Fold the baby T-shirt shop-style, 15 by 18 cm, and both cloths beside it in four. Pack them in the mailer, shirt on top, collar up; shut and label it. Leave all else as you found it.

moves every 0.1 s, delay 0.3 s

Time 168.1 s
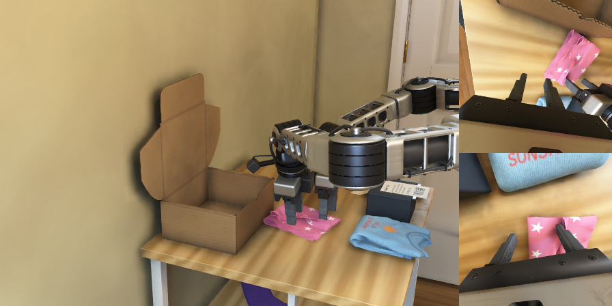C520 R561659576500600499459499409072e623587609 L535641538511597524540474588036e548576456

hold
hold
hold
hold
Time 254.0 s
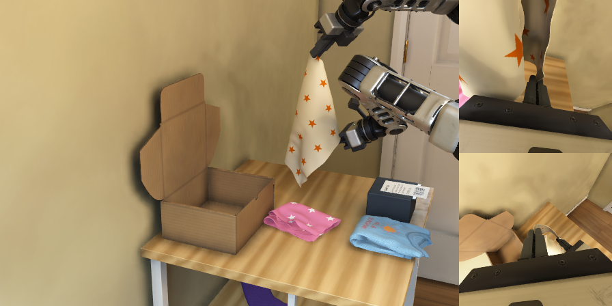C520 R552561609454572552581510558003e645529606 L560626621418544537542500591002e571563550

hold
hold
hold
hold
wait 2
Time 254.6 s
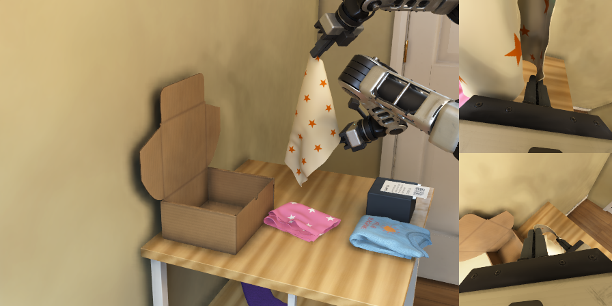C520 R552561609454572552581510558003e645529606 L560626621418544537542500591002e571563550

hold
L500500500500500500518
hold
hold
hold
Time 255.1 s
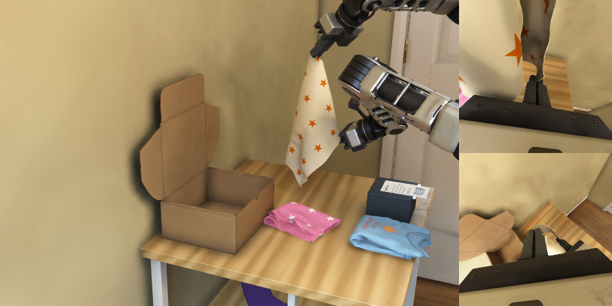C520 R552561609454572552581510558003e645529606 L560626621418544537542500591002e571563550

L501500500500500500514
L503499499
L508496496
L514493493
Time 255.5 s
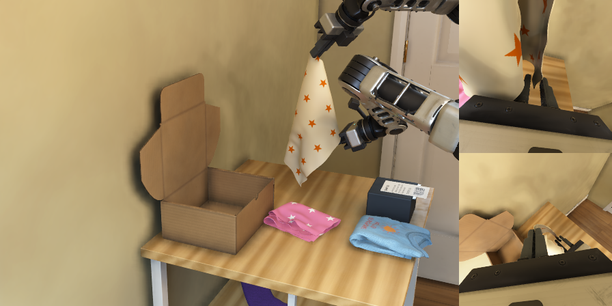C520 R552561609454572552581510558003e645529606 L560626621418544537542500591020e571563550

L522491490499500498500
L529487486498499497500e507487501
R501500500500499500500 L533486483498499496503e508486501
R502500500500496500500 L532488483498500494500e503489498
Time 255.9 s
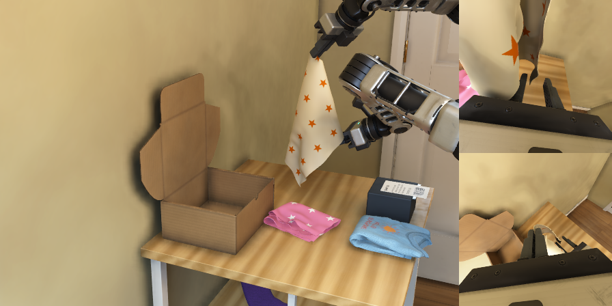C520 R552561609454572552581510558003e645529606 L564625619419544537542500591034e571562550

R502500500500492500500 L526491480497500491500e496491494
R503500500500487500500 L520493471496500488500e486490486
R504501500500484500500 L514494462495500485500e477491478
R504501500500483500500 L508496457495500484500e471493471
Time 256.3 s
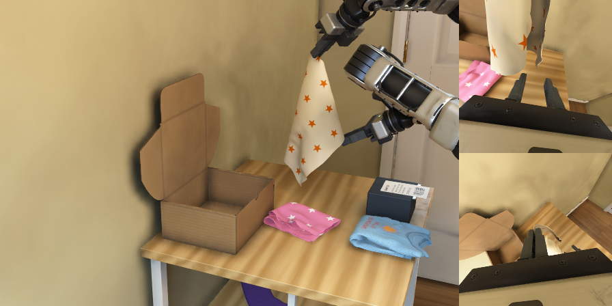C520 R553561609452572551579510560003e646529608 L578619612422551536542500591037e573557550

R504501499500483500500 L501498456495501485500
R504501499499484500500 L494500458495502485500
R504500499499484500500 L490502462494503486500
R503501498500483500500 L488505464494505487500
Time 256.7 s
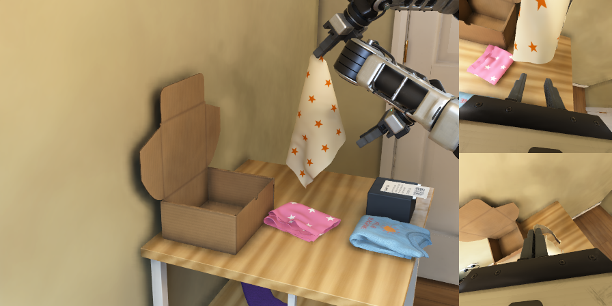C520 R554561609442571539564510576003e652529616 L584616597434568533542497591037e565553541

R504501498500483500500 L486506465494507488500
R504501497500483500500 L485507464494508488500e477508443
R503501497500484500500 L485508463494507488500
R503501497500484500500 L485509462494507489500
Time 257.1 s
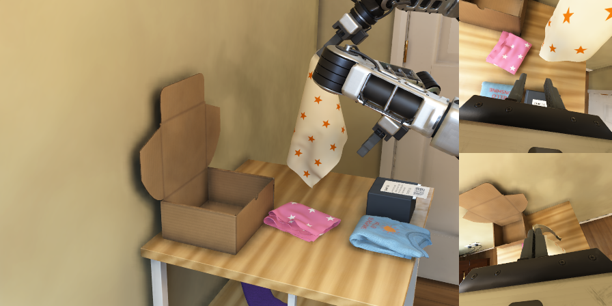C520 R556561609434571523543510590003e658533624 L581617580452582530546495589037e551554523

R502501497500483500500 L484511461494507489500
R502501497500483500500 L482513461494508488500
R502501496500483499500 L482513464494507489500
R503501495500483499500 L486511471496505492500
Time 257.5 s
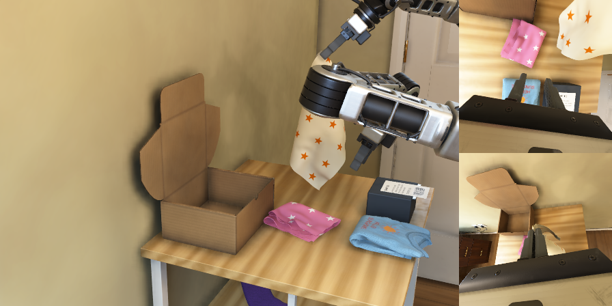C520 R558562607430571506519510598003e661539630 L574620563471592527555493583037e542560496

R503502496500484500500 L491508480497504495500
R503502496500484500500 L495504491498502497500
R502502495500483499500 L498501498
R502502495500483499500e494507501
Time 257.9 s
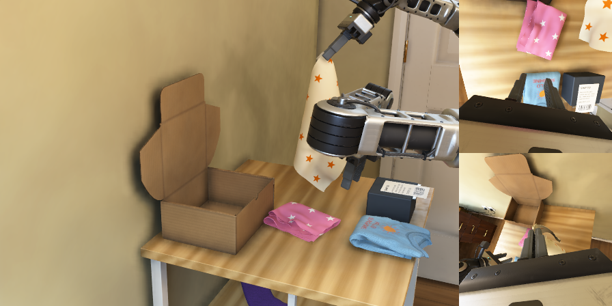C520 R559562605432572488493510599003e661545634 L567626548488597523562490578037e543569471

R502501495500483499500
R503501495500483499500
R502502495500484500500
R502503495501484500500
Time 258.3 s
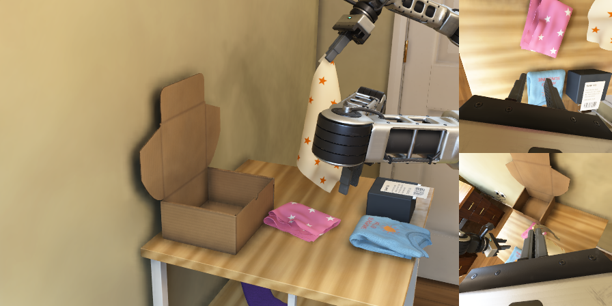C520 R560563604437572472469510594003e660549635 L566627546491597521563489577037e544570467

R502502495501483499500
R502502495500483499500
R502502495500484499500
R502503496501484500500
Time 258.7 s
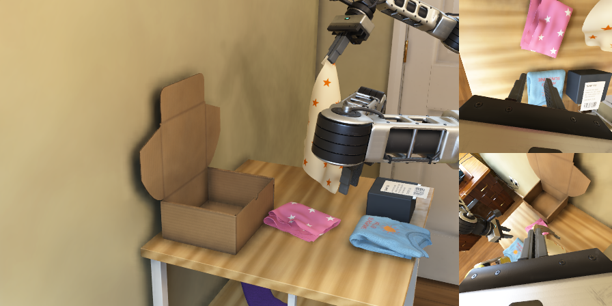C520 R561564601447573457446510584003e655553635 L566627546491597521563489577037e544570467

R502502495501483500500
R502503495501483500500
R502503495501484500500
R501503495501484501500
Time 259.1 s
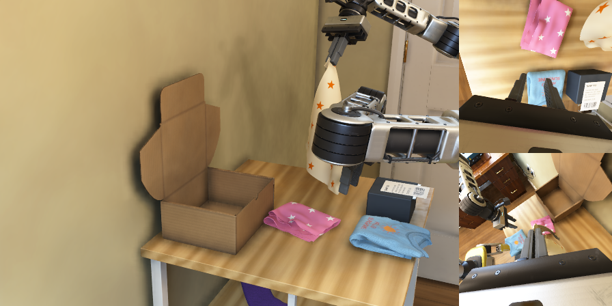C520 R562565599460574446427510568003e649555632 L566627546491597521563489577037e544570467

R501503494501483501500
R501504494502483500500
R501504494502484500500
R500504495502484500500
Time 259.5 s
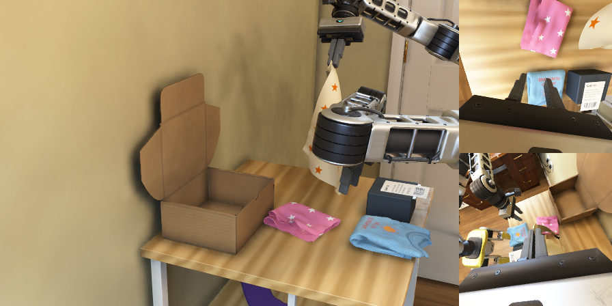C520 R563566597474575439412509547003e642556627 L566627546491597521563489577037e544570467

R500503495501485500500
R500503495501488500500
R501502497501492500500
R501501499
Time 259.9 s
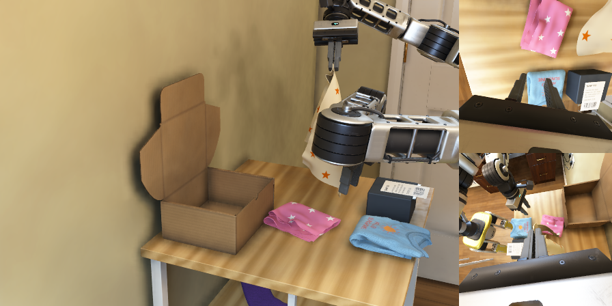C520 R563568595490576436403507524003e633555617 L566627546491597521563489577037e544570467

hold
R500501501500500500500
R500500500
hold
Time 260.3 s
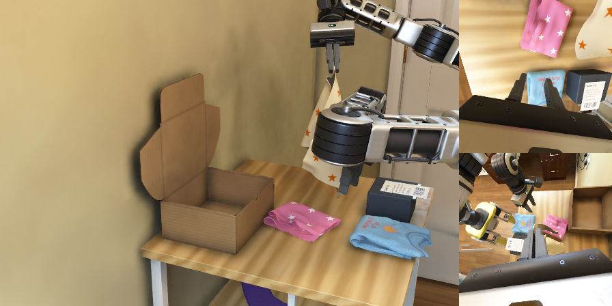C520 R563568593498576436401507511003e628553608 L566627545491597521563489577037e544570467

hold
hold
hold
hold
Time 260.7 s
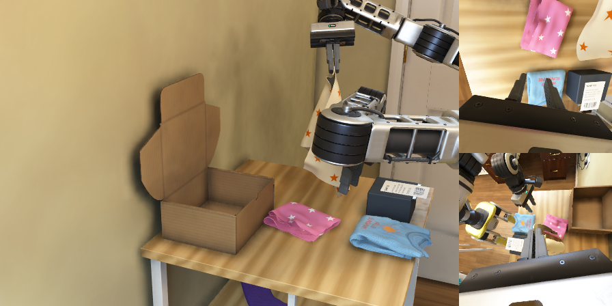C520 R563569593498576436401507511003e628553608 L566627546491597521563489577037e544570467

hold
hold
hold
hold
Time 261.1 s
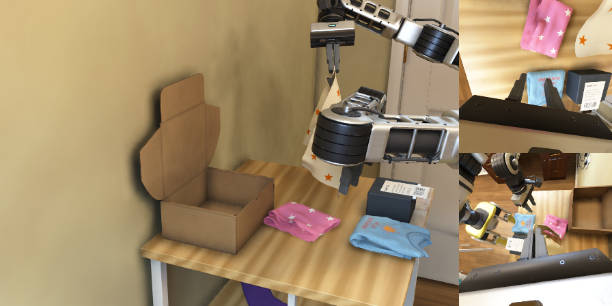C520 R563568593498576436401507512003e628553608 L566627546491597521563489577037e544570467

hold
hold
hold
hold
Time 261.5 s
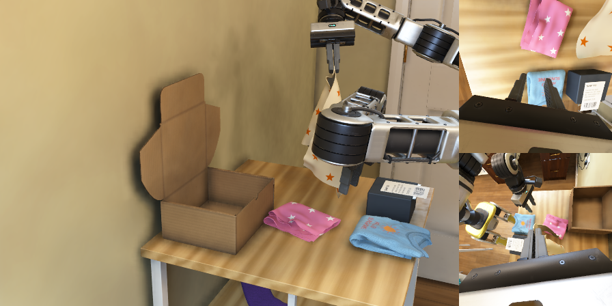C520 R563568593498576436401507512003e628553608 L566627546491597521563489577037e544570467

hold
hold
hold
hold
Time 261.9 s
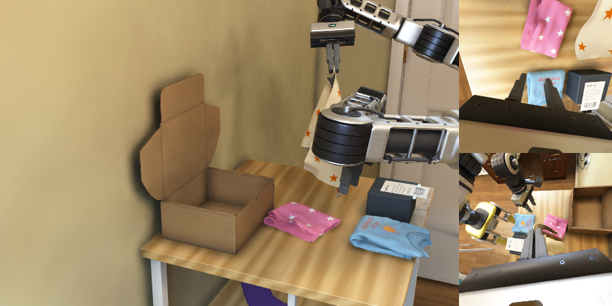C520 R563568593498576436401507512003e628553608 L566627546491597521563489577037e544570467

hold
hold
hold
hold
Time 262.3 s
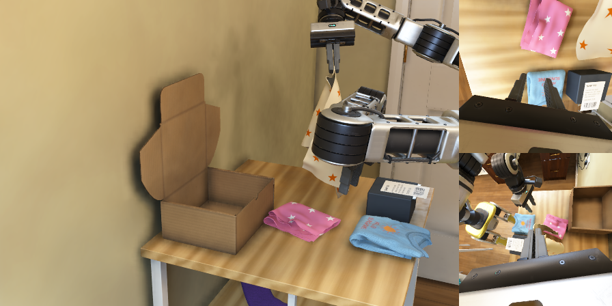C520 R563568593498576436401507512003e628553608 L566627546491597521563489577037e544570467

hold
hold
hold
hold
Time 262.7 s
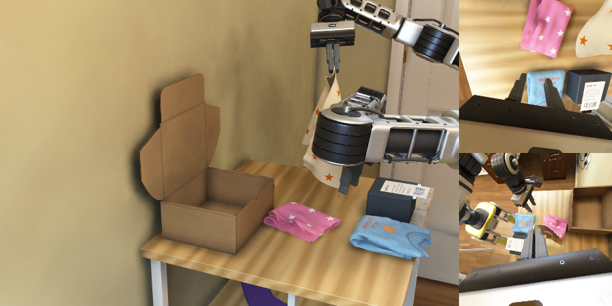C520 R563568593498576436401507512003e628553608 L566627546491597521563489577037e544570467

hold
hold
hold
hold
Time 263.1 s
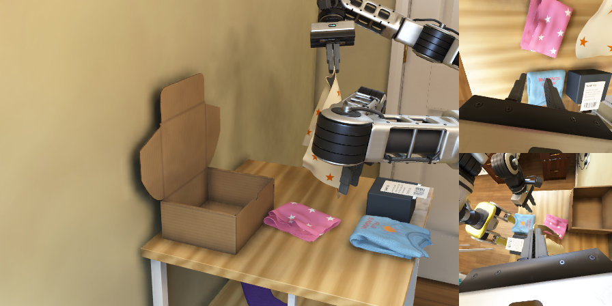C520 R563568593498576436401507512003e628553608 L566627546491597521563489577037e544570467

hold
hold
hold
hold
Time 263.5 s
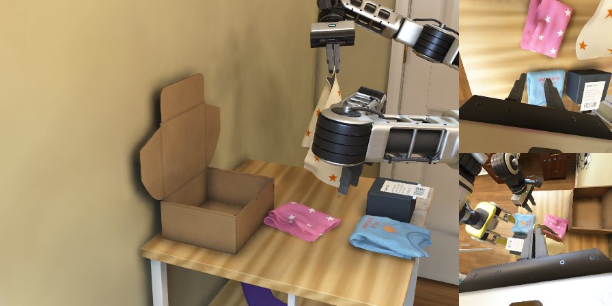C520 R563568593498576436401507512003e628553608 L566627546491597521563489577037e544570467

hold
hold
hold
hold
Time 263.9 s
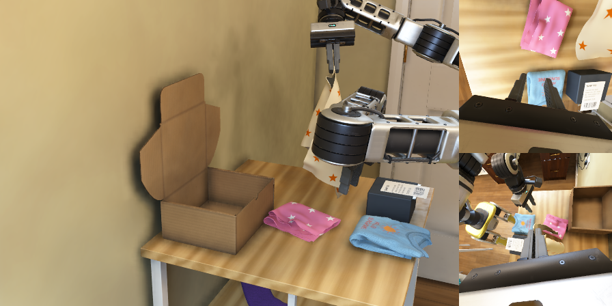C520 R563568593498576436401507512003e628553608 L566627546491597521563489577037e544570467

hold
hold
hold
hold
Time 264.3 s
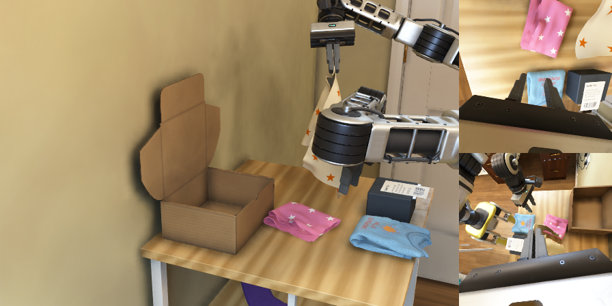C520 R563568593498576436401507512003e628553608 L566627546491597521563489577037e544570467

hold
R502505503
R504511507500501500500
R506517512500502500500
R508521514500503500500
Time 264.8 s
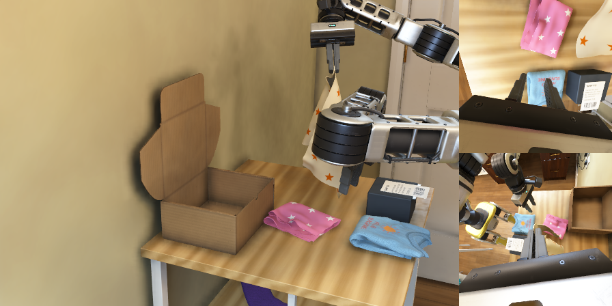C520 R563568593498576436401507512003e628553608 L566627546491597521563489577037e544570467

R510523515500504500500
R511522516500503499500
R512521517501503499500
R512521516501503498500
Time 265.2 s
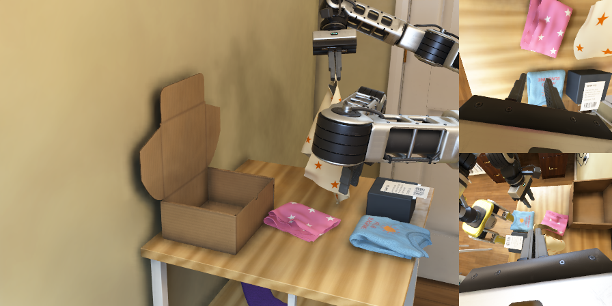C520 R565575598496577436401507514003e634559620 L566627546491597521563489577037e544570467

R513521516501503498500
R513521517501504499500
R514520517501505499500
R514520517501506498500
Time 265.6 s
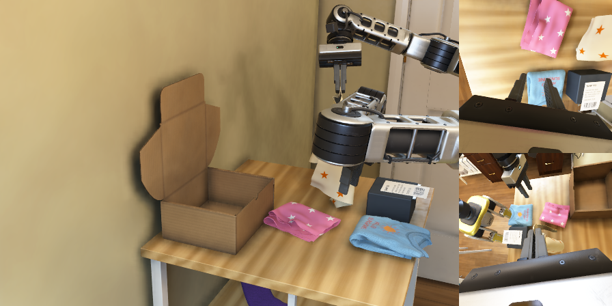C520 R571585605494577437402509520003e641566630 L566627546491597521563489577037e544570467

R513521517501509497500
R513521517501512497500
R514520517501514497500e529506514
R515520518501515497500 Le500498499
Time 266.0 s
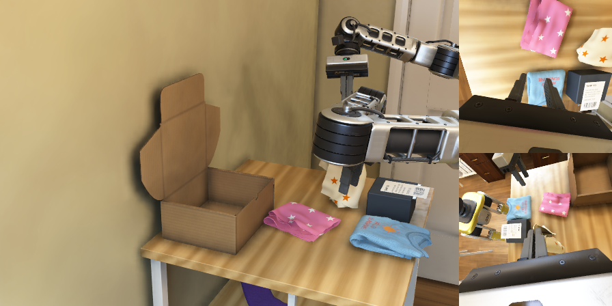C520 R577594612491579439404510527003e650571637 L566627546491597521563489577037e544570467

R515520518501515497500
R515520518501514497500
R514521517501514497500
R513519517502515497500 L500500501
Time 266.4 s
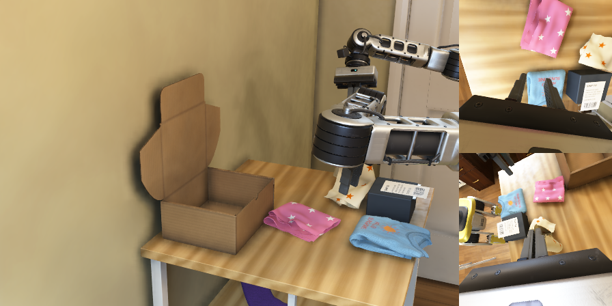C520 R583604620483580443412514546003e662574643 L566627545491597521563489577037e544570467

R513518517502515497500 L498500507499500500500
R512517517501514497500 L497501514498500499500
R510517516501514497500 L495502523497500499500
R510516514500515496500 L495503529497500498500
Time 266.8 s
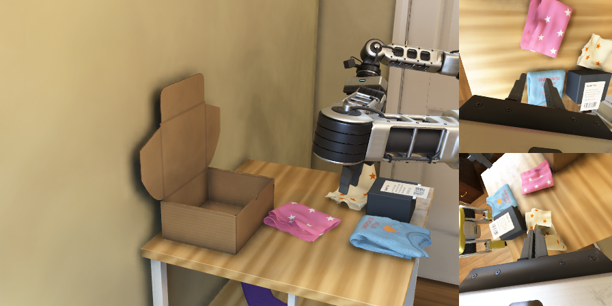C520 R589612628474582449426516565003e674577647 L566627546491597521563489577037e544569468

R510515514500515496500 L496504532497500498500
R509515514500515496500 L496504532497501498500
R509515514500515496500 L497505531497501498500e499496536
R509515513500515496500 L499505531497500498500
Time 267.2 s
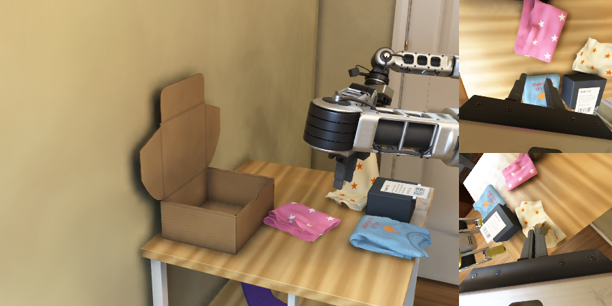C520 R594620635468584457443519580003e683579648 L564627555493598517563491577037e541568479

R509514514500515496500 L500506531497500499500
R509514513500514496500 L501507531497500499500
R508513512500515496500 L501508530497500499500
R508513512500515496500 L502509530497500499500
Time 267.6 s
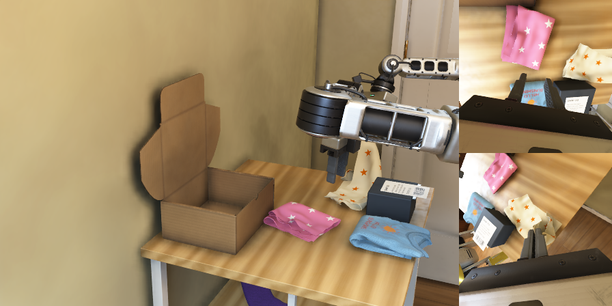C520 R598626641464586465464522591003e689580648 L563630569496599512563493577037e540566496

R507512512500515497500 L503510530497500499500
R507512512500515496500 L503511531497500499500
R507511511500515496500 L504512531497500499500
R506510510500514496500 L505512529498500499500
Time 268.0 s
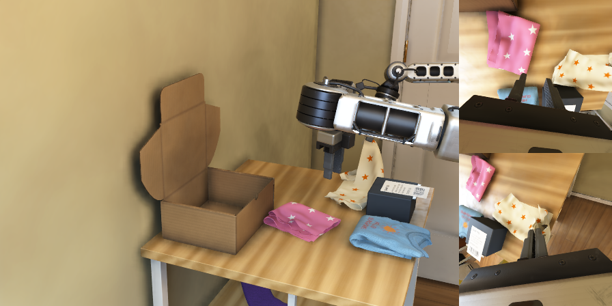C520 R601632646462588473486524596003e693581648 L563633582498600506563496577037e543568511

R504508508499511497500 L505510523498501500500e513504525
R503506506500508498500 L504507517
R502503503500505499500 L502504509500500500500
hold
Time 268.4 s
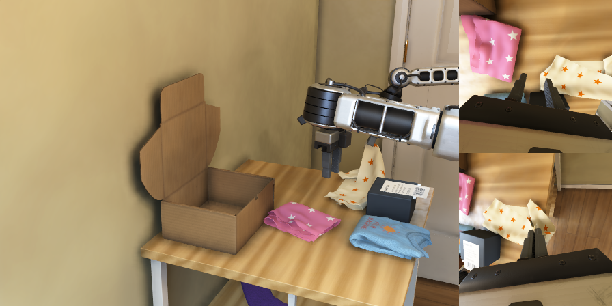C520 R604637651462591481510524597003e696582648 L565638596500600501563499578037e548573526

hold
hold
hold
L503502506499500499500
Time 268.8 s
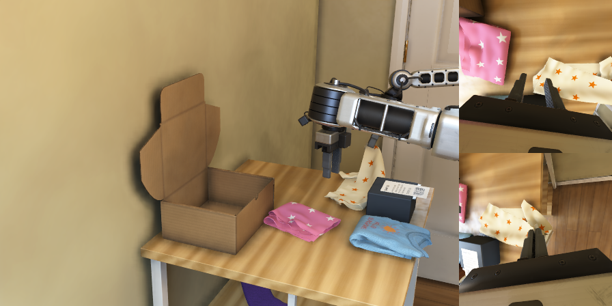C520 R605639653462591484518524595003e697582648 L566640600500600500564500577037e551573531

L506504512499501498500
L508508518499503498500
L509511521499503497500
L510514520499503496500
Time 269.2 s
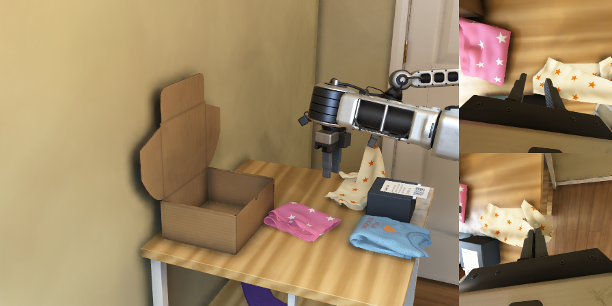C520 R605639653462591484518524595003e697582648 L567641601501600500564500577037e551574532

L508515518499503497500
L507517515499503497500
L506518512499503496500
L504520508499503496500
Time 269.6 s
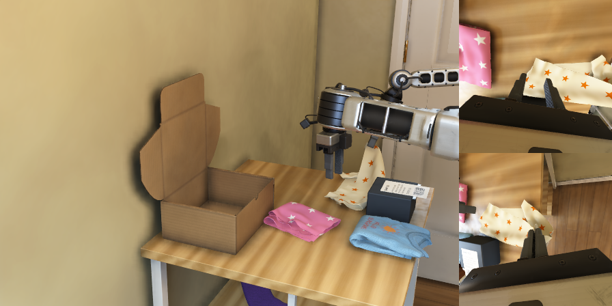C520 R605639653462591484518524595003e696582648 L570645610505600497567498574037e558579541

R499500500 L502521505499502497500
R497500500500501500500 L501518503499502498500
R495501501500502499500 L501514502
R493501502500504499500 L501511501500500499500
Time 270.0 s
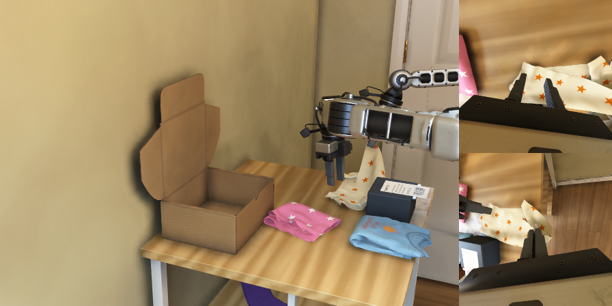C520 R605639653462591484518524595003e696582648 L573653615511599495570496571037e564586547

R491501502501505499500 L499509500
R489501501501505499500 L498505501
R489500502501505499500 L496502501
R489501502501506499500 L492502502500498500497
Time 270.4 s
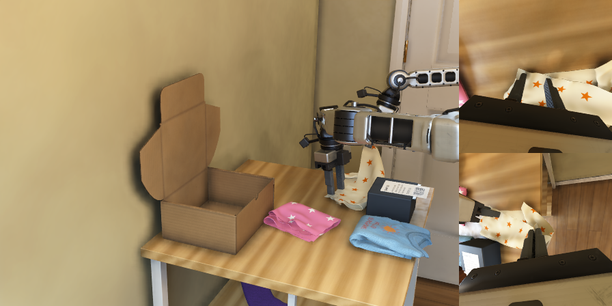C520 R603639653462591485521524595003e694582648 L573660616513599493571495570037e567590549

R489501502501506500500 L489501503500496500500
R489501502500505500500 L488501504500495500500
R490501502500505499500 L489501504500495500496
R490501502501505499500 L489501504500496500509
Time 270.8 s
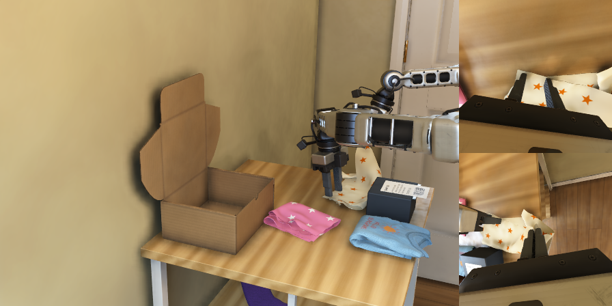C520 R598640654463592489529522593003e690582648 L571661617514599494570495571037e569591550

R490501502501505499500 L490501504500497500500
R492501501500504499500 L491501503500497500500
R494501501500503499500 L493501502
L495501502500499501500
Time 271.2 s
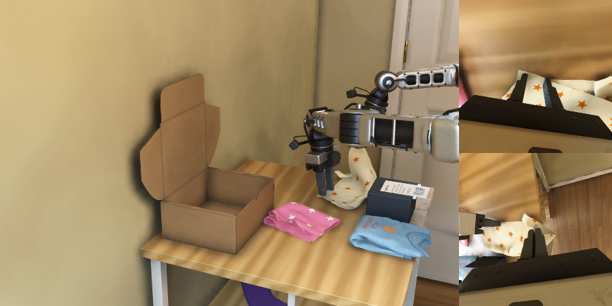C520 R594640655463593493536521591003e685582648 L567661618514599495565495576035e571592552

L497501502501499501500
R500500500 L498500501502499504500
L499498500503499508500e481490491
L500497500503500509500
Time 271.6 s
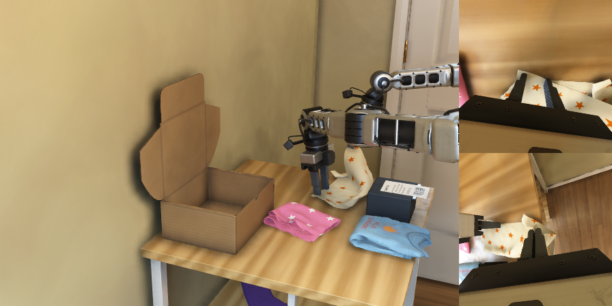C520 R591640655464593495540521589003e682582648 L564661619514599495563495578036e575593554

L500497499503500508500
L500498500502500505500
hold
hold
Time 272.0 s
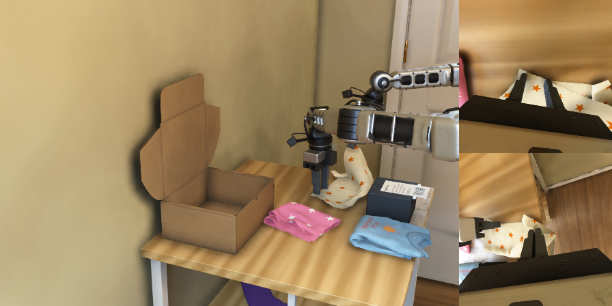C520 R591640655464593495540521589003e682581648 L563661619504600498562498578036e569589551

L498497500500496500497
L494495500500492500500
L492497500500492500494
L493501499500493500500
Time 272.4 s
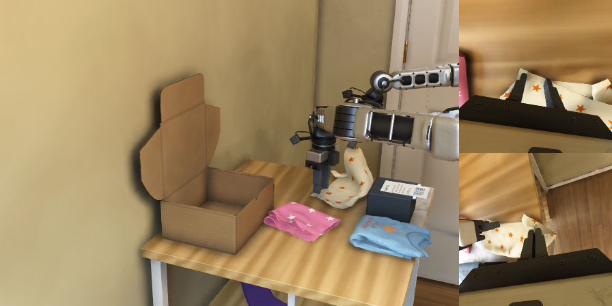C520 R591640655464593495540521589003e682581648 L563660619500600500562500578036e567588549

L496506499
L498509500
L500508500
L501506500
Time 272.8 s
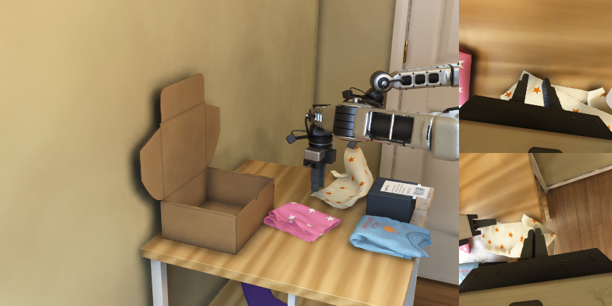C520 R591640655464593495540521589003e682581648 L560659619500600500553500585028e567588549

hold
L501503500500500500497
L501503501
L501503501499500500497
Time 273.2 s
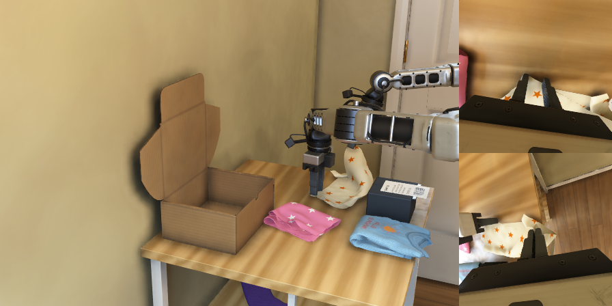C520 R591640655464593495540521589003e682581648 L560662619500600500552500585028e568590550

L501503501
L501503501500500500497
L502503501
L502503501500500500497
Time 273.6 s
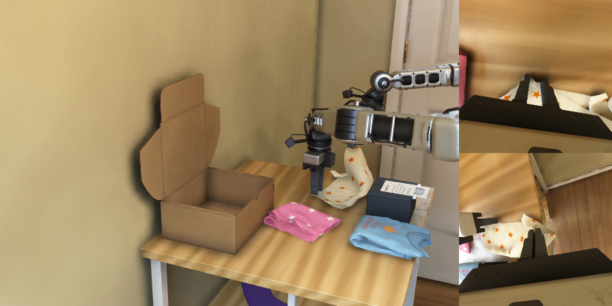C520 R591640655464593495540521589003e682581648 L560662620500600500552500585023e569590550

L502503502
L501503501500500500497
L502503502
L501503501500500500497
